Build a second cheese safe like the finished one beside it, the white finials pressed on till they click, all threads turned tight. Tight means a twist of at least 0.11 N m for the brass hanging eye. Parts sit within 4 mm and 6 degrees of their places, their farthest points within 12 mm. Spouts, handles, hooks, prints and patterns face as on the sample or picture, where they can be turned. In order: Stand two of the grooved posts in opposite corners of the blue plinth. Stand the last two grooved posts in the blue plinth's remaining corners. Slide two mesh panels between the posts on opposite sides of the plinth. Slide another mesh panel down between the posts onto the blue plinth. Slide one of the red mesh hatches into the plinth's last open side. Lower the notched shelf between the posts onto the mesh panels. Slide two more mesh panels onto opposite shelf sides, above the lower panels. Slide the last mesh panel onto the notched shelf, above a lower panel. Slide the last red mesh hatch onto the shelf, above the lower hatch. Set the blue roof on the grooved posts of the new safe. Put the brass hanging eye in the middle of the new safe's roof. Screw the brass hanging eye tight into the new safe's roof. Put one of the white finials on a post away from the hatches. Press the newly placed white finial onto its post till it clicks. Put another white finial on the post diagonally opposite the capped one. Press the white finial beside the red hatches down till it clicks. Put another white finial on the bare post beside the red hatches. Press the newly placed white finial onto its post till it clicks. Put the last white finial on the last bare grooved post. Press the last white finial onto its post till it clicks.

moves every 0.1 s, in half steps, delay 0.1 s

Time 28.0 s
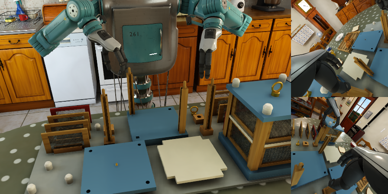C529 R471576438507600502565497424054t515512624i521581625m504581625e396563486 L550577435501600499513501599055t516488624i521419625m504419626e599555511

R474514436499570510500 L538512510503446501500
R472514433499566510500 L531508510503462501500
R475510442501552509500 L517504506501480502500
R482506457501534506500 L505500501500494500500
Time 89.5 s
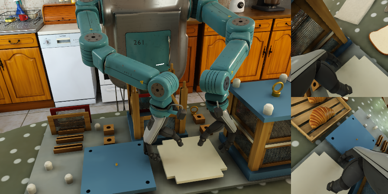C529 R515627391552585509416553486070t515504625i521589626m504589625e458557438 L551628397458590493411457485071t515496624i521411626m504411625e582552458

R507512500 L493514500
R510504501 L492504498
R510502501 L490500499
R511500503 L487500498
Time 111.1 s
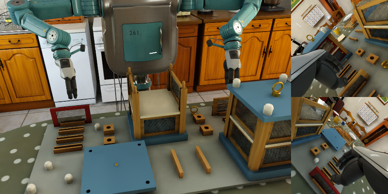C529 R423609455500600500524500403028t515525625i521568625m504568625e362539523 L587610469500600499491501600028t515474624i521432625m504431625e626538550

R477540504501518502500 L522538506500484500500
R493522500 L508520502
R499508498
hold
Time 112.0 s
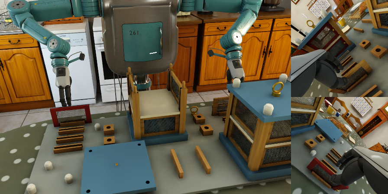C529 R420615456500600500516501401028t515525625i521568625m504568625e362540522 L590619470500600500484500599021t515471624i521436625m504435625e625542548

L500528500500500500500t500497500i500505500m500505500
L500516500t500497500i500506500m500505500
L500506500t500497500i500506500m500505500
Lt500497500i500506500m500505500
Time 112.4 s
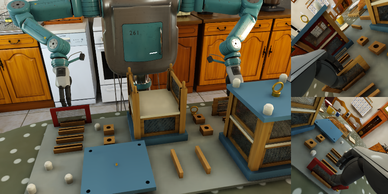C529 R420615456500600501516501401028t515525625i521568625m504568625e362540522 L590624470500600500484500599013t515469624i521441626m504440625e625543547

Lt500497500i500506500m500505500
Lt500496500i500506499m500505500
Lt500501500i500501499m500505500
Lt500497499i499503498m500500499
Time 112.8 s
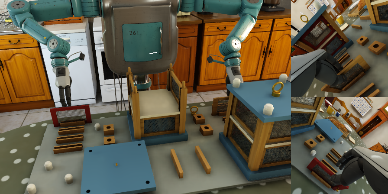C529 R420615456500600500516501401028t515525625i521568625m504568625e362540522 L590624470500600500484500599006t515467625i522447626m504446626e625544547

Lt500497499i499502499
L500498500
L500480500
L500454500
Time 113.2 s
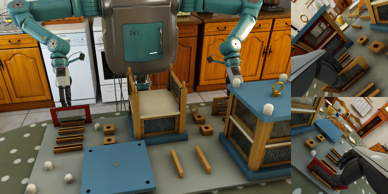C529 R420615456500600501516501401028t515525625i521568625m504568625e362540522 L590624470500600500484500599006t515467624i521447625m504445625e625544547

L496424498
L489402493
L477394488e501462497
L466396481
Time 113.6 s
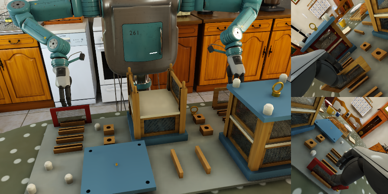C529 R420614456500600500516501401028t515525625i521568625m504568625e362540522 L589610469500600500484500599006t515467624i521447626m504445625e626539550

L454400474
L445406470
L436416466
L430422460
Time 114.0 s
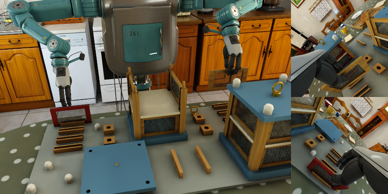C529 R420614456500600500516501401028t515525625i521568625m504568625e362540522 L580588464500600500484500599006t515467624i521447626m504445625e624531544

L424430457
L420436454
L414442453500498500500e441456423
L412448452e434454427
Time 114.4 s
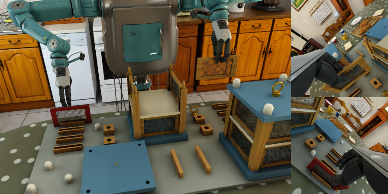C529 R420615456500600500516501401028t515525625i521568625m504568625e362540522 L564573455500600500484500599006t515467624i521447626m504445625e616523528

L411454451
L410460449
L407466448
L404470447
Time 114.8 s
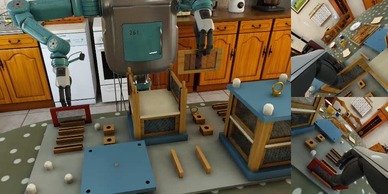C529 R420615456499600501516501401028t515525625i521568625m504568625e362540522 L542562443500600501483499599006t515467624i521447626m504445625e595515509

L404476447e401484447
L404482447e399488455
L407492448e399494462
L415502455
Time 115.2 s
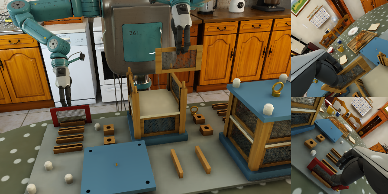C529 R420615456500600501516501401028t515525625i521568625m504568625e362540522 L521557432500600501483499599006t515467624i521447626m504445625e574512499

L442514469
L470520481
L489514490
hold
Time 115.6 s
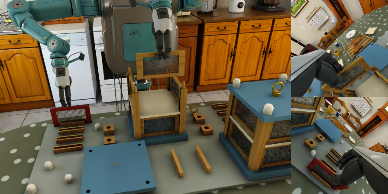C529 R420615456500600501516501401028t515525625i521568625m504568625e362540522 L511560426500600501483499599006t515467624i521447625m504445625e564514496

hold
hold
Re497512506 L506504499496494509500
L509510499491488517500
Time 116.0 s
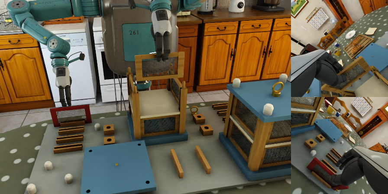C529 R420615456500600500516501401028t515525625i521568625m504568625e362540522 L510560426500600500483500599006t515467624i521447625m504445625e564515496

L509514499494492513500
L503512501
L501516502
L503516501
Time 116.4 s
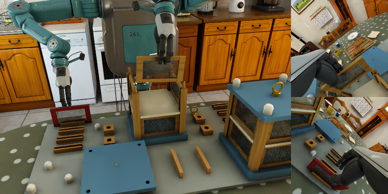C529 R420614456500600500516500401028t515525625i521568625m504568625e362541523 L511563425492600496478502598006t515467624i521447626m504445625e569518496

L500512500501500497500
L495508499500500493500
L492516498501500490500
L492524498501500490500
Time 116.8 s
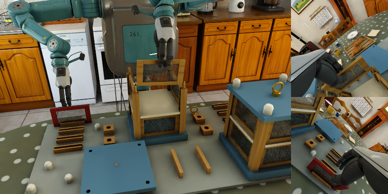C529 R420614456500600500516501401028t515525625i521568625m504568625e362541523 L511566425495600496478502598006t515467624i521447625m504445625e567519495

L495520499501500495500
hold
hold
hold
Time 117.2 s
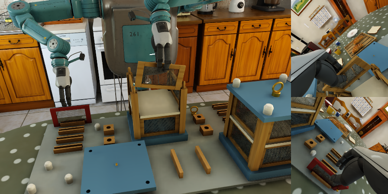C529 R420615456500600501516501401028t515525625i521568625m504568625e362541523 L511569425499600497478502598006t514467624i521447625m504445625e565520494

L500488500
L500476500
L500466500
L500464500
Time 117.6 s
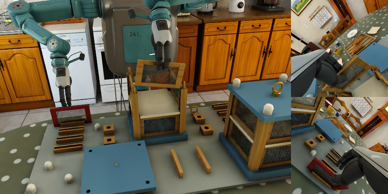C529 R420615456500600501516501401028t515525625i521568625m504568625e362541523 L510566425498600497478502598006t514467624i521447625m504445625e565519495

L500466500
L500472500
L500484500
L500494500
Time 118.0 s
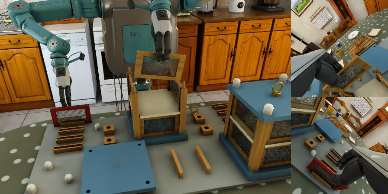C529 R420615456500600500516501401028t515525625i521568625m504568625e362541523 L510560425498600497478502598006t514467624i521447625m504445625e564516495

hold
hold
L495504499501498490500
L490508499502498480500
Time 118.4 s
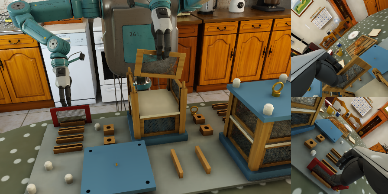C529 R420615456500600500516501401028t515525625i521568625m504568625e362541523 L510559425499600497478502598006t514467624i521447625m504445625e564516496

L486510496503498477500
L489510497504498479500
L495506499502500487500
hold
